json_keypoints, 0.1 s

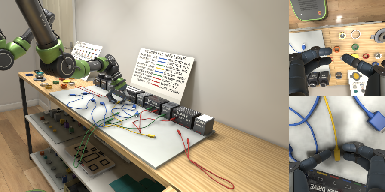R 580 -95 14, -1 0 -100, -51 86 0, 23, tips 0 -20 130, 12 20 131, -12 20 131. L 371 370 230, 0 0 -100, 18 98 0, 20, tips 0 19 130, 12 -18 131, -12 -18 131. Base. Camera -92 -966 447, 67 66 -33, 72 -69 7
{"right": {"points": [581.0, -94.8, 133.6, 591.0, -113.6, 13.5, 569.0, -76.4, 13.6], "thumb": [0.0, -20.4, 129.9], "index": [11.5, 19.8, 130.7], "middle": [-11.5, 20.1, 131.1]}, "left": {"points": [371.2, 370.1, 349.6, 374.4, 390.0, 229.6, 367.2, 350.2, 229.7], "thumb": [0.0, 19.5, 129.6], "index": [11.5, -18.1, 130.6], "middle": [-11.5, -18.1, 130.6]}, "base": [0.0, 0.0, 0.000]}

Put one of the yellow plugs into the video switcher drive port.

{"right": {"points": [581.3, -95.1, 129.7, 591.4, -113.9, 9.7, 569.4, -76.7, 9.8], "thumb": [0.0, -20.4, 129.2], "index": [11.5, 19.0, 130.5], "middle": [-11.5, 19.9, 131.1]}, "left": {"points": [371.0, 370.3, 349.6, 374.2, 390.2, 229.6, 367.0, 350.2, 229.7], "thumb": [0.0, 19.6, 129.1], "index": [11.5, -18.2, 130.1], "middle": [-11.5, -18.2, 130.1]}, "base": [0.1, 0.0, 0.000]}
